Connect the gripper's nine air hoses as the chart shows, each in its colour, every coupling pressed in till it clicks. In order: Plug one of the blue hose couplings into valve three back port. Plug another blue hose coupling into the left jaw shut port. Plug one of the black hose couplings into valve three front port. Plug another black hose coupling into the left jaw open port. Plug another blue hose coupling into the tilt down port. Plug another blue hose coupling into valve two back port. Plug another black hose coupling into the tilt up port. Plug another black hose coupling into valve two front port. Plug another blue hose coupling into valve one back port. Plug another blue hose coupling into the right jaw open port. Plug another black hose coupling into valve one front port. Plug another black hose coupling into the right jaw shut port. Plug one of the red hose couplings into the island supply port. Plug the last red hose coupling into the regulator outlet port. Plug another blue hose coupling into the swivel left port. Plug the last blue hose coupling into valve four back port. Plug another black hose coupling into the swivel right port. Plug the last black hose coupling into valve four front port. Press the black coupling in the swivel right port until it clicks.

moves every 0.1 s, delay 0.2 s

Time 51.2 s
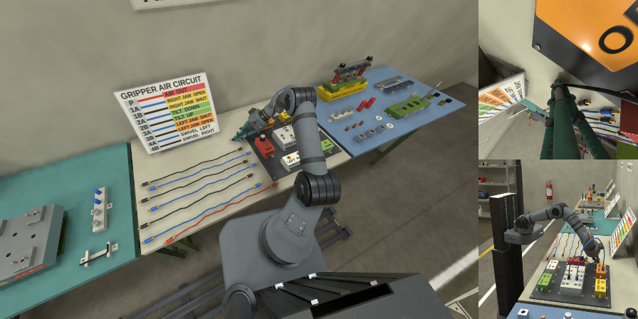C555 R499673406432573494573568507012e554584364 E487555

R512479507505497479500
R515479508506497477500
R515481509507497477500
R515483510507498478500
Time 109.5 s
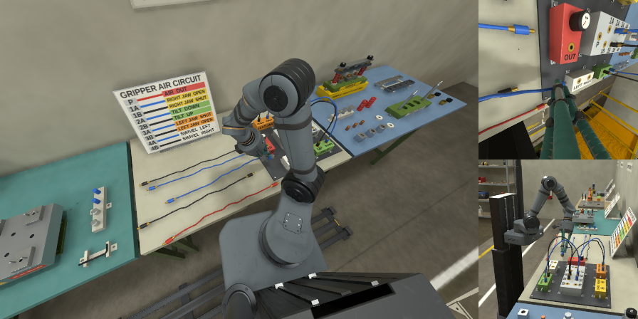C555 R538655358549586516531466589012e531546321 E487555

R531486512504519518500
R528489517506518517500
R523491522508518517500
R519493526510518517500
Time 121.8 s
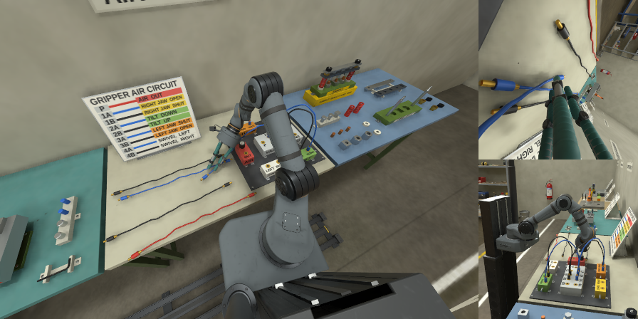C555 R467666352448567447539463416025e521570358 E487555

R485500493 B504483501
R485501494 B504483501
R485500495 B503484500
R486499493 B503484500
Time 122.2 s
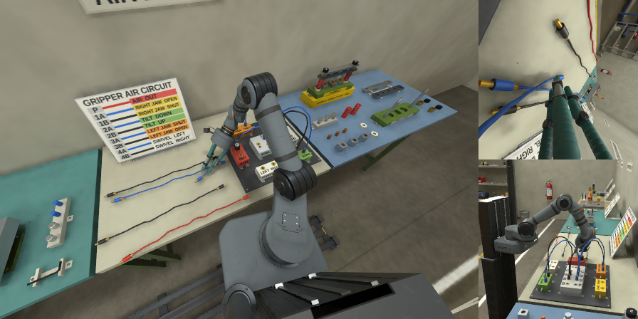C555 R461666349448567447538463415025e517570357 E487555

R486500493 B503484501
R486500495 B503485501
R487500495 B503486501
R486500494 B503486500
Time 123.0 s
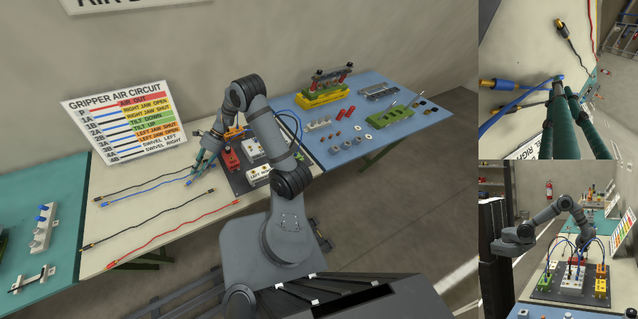C555 R449666344448567447538463415025e508570353 E487555

R490500495 B503489500
R490500496500501500500 B502490501
R491500497 B501491501
R492499496 B502492500
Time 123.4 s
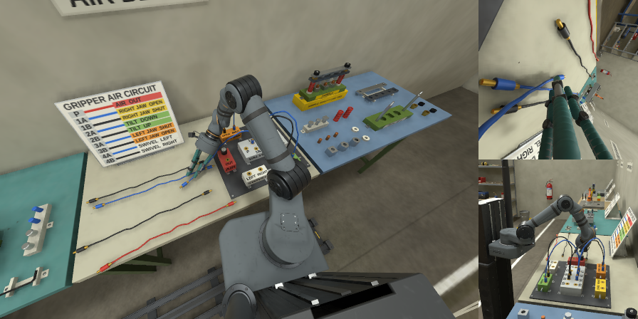C555 R444666342448567447538463415025e505570352 E487555

R493500497 B502492500
R494501499 B501493500
R495500498 B501494500
R495499497 B501495500
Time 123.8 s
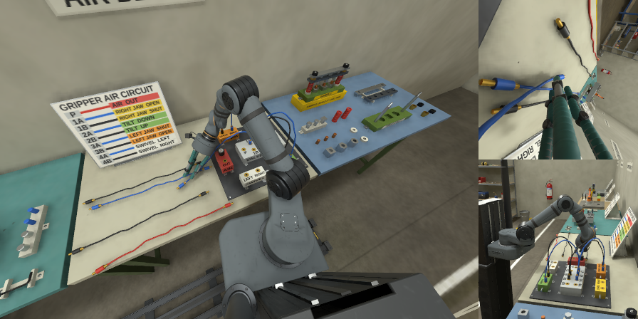C555 R441666340448567447537463415025e503570351 E487555

R496500498 B501496501
R497500499 B501496501
R498500499
hold
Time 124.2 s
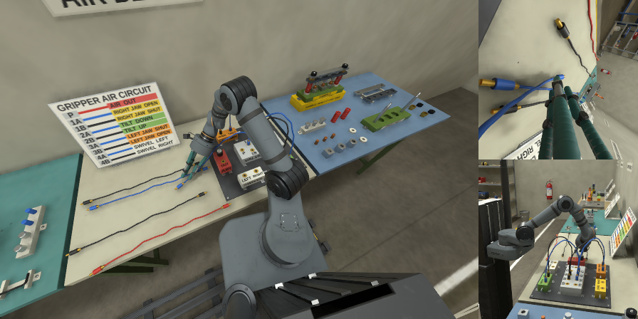C555 R439666340448567447537463415025e501570351 E487555

hold
hold
hold
R497503495500501500495
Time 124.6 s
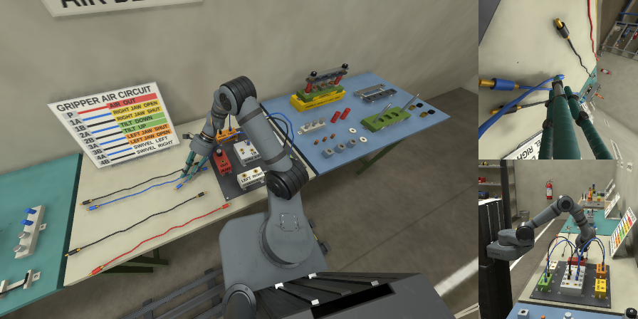C555 R439666339448567447537463415025e501570351 E487555

R492506490500502500500
R489508487500502500500
R489510487500502500500
R491511489
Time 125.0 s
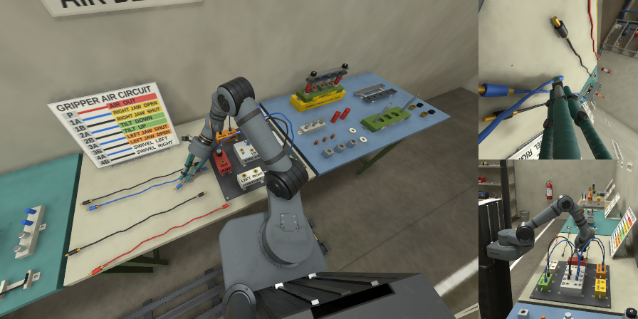C555 R436668337447567448536463414020e500570350 E487555

R494510493500501501500
R497507496
R499505499
hold
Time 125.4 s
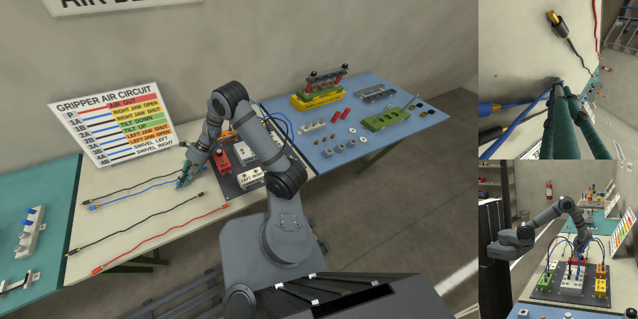C555 R433672333445566449535463414020e496573349 E487555

R500502500
R499502500500500500480
hold
hold
hold
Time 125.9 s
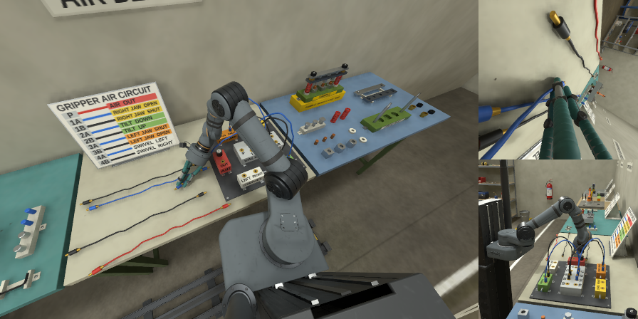C555 R433672332445566449535463414019e495573349 E487555

hold
hold
hold
hold
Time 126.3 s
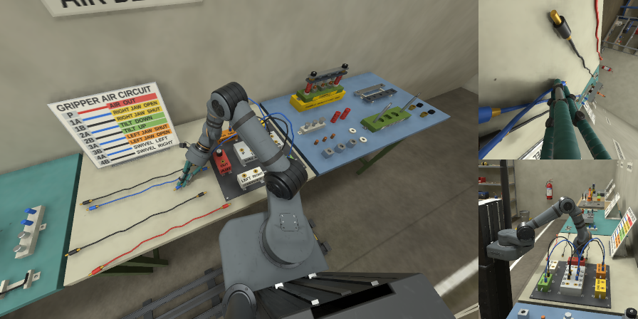C555 R433673332445566449535463414012e495574349 E487555

hold
hold
R501498502503498500500
R503494503506495501500
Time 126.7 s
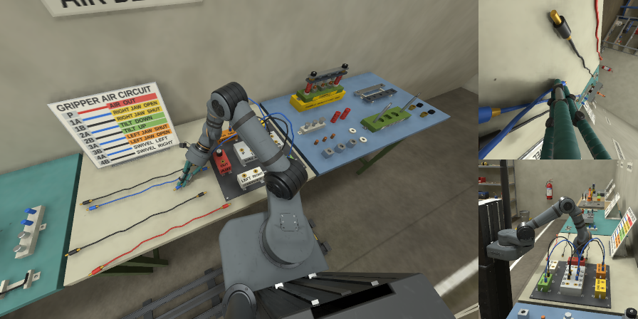C555 R433673332445566449535463414012e495574349 E487555

R505488504509491503500
R506484506512487504500
R507480509516484505500
R508477509517482505500
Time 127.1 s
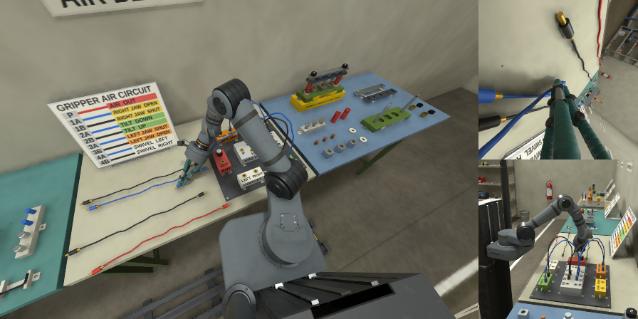C555 R434669334448570451544473414011e497570347 E487555

R513471508517481504500
R519465507516480502500
R525460505515480499500
R528458504513481496500
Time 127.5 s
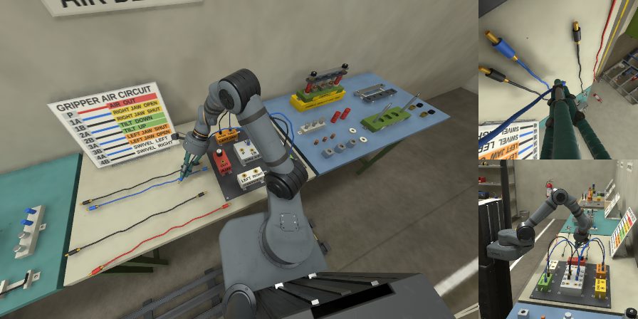C555 R439658337455579457567498426011e502561341 E487555

R529457504512481495500
R529456504512480494500
R530456503512480494500
R531456503513480494500
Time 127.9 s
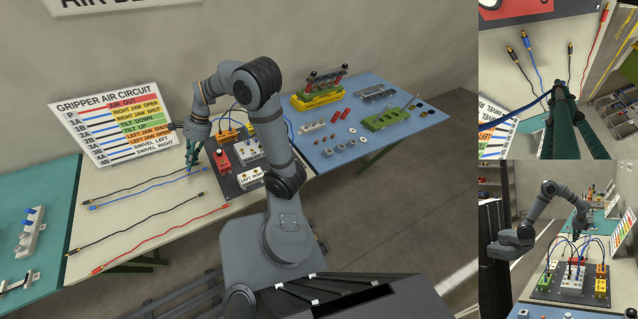C555 R452640339470588464585508448011e511550331 E487555

R530456503513479494500
R530456504513479493500
R530456504513479493500
R530456503513479493500
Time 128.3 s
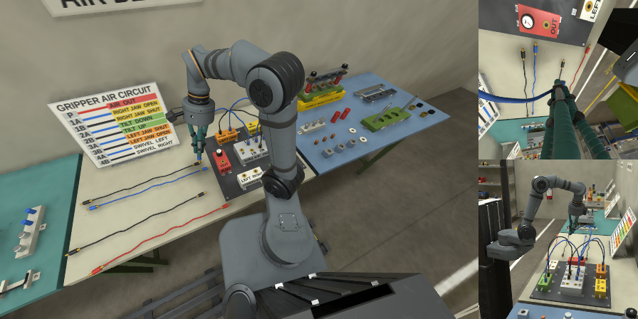C555 R463623341484596475596510474011e519544321 E487555

R529456503513479493500
R529456504513479493500
R530456505513480493500
R531457507513480494500
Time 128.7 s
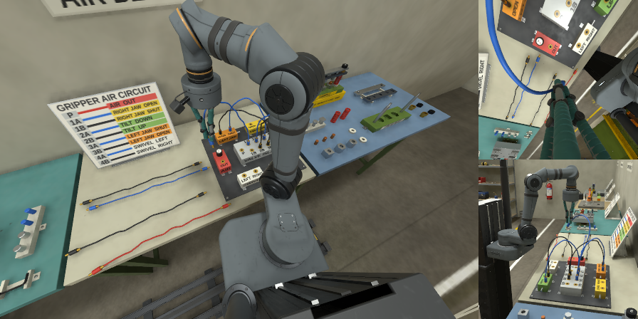C555 R478601343497600496599503510011e525541313 E487555

R533460511513480495500
R535464515512480497500
R537471521510481499500
R539479527509482501500
